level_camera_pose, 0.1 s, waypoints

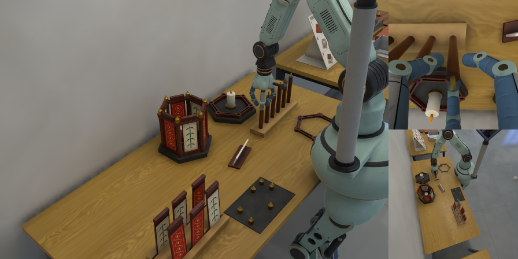R 241 925 1430, 0 100 0, -93 0 -36, 30, tips 0 -23 147, 19 11 147, -20 12 147. Base. Camera 1069, -3 59 81, 100 4 0
R560731608500600500407500464030t500500500i500500500m500500500 B500500500

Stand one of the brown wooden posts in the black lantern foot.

R560731608499600500407500463015t500510500i496498500m509495500
